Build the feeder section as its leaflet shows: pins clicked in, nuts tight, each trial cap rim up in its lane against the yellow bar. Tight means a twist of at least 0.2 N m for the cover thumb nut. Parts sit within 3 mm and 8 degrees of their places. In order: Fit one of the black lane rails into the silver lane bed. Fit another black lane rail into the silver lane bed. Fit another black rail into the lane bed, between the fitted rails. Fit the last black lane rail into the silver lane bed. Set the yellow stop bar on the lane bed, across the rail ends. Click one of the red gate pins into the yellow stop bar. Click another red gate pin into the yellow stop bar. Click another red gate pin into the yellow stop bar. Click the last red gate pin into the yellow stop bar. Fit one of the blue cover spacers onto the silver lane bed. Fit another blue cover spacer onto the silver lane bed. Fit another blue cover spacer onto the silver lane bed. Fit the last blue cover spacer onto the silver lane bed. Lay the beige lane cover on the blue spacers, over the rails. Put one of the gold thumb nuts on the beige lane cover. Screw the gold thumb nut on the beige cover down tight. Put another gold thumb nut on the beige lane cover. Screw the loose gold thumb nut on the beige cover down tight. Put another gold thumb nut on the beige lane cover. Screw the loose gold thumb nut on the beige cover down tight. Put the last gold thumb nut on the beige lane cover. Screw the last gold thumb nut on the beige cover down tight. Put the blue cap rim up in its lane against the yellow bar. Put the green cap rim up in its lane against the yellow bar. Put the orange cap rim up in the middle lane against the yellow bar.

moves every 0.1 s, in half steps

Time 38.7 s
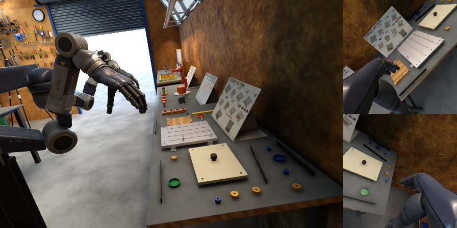C519 R459544394499600500598500483096t515488623i521606624m504606625r487607622l472604602e397560395 L422558555500600500402500518096t515512623i521394624m504394625r487393622l472396602e362560521

R497498498 L497498498
hold
Li501500500r500511501l500502501
Li502500500m501500500r500542494l502524507
Li502500500m502500500r502563467l506554496
Lr503549448l507560468
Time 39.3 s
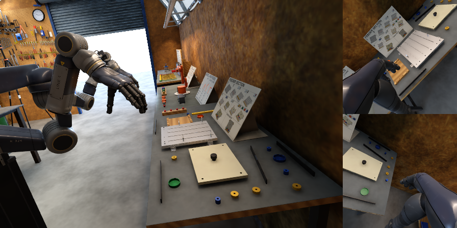C519 R459544394499600500598501483096t515488623i521606624m504606625r487607622l472604602e397560395 L422558555500600500402500518096t515512623i523395624m505394625r489451601l476440605e362560521

Lr502521458l505536455
Ll501510466
hold
Lr500500498l500499495
Lr500500498l500499497
Ri501500500r500489501l500498501 Lr500500498l501500498
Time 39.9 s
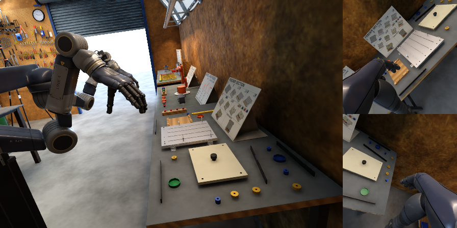C519 R459544394499600500598501483096t515488623i521606624m504606625r487607622l472604602e397560395 L422558555500600500402500518096t515512623i523394624m506394625r490460569l478461561e362560521

Ri502500500m501500500r500458494l502476507 Lr500500498l501500499
Rm502500500r502437467l506446496
Rm502500500r503451448l507440468
Ri501500500r502479458l505464455 Lr500499499
Rl501490466
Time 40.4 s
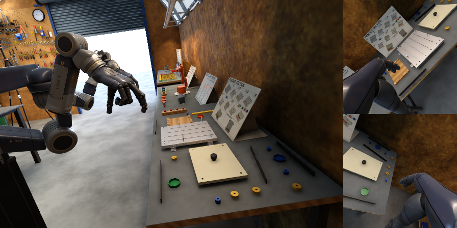C519 R459544394499600500598501483096t515488623i523605624m506606625r490539574l479538576e397560395 L422558555500600500402500518096t515512623i523394624m506394625r490460567l479461560e362560521

hold
Rr500500498l500501495
R497494498r500500498l500501497 L497494498
R497482498r500500498l501500498e500482500 L497480498e502482501
R498466496r500500498l501500499e500466500 L499464497e502466501
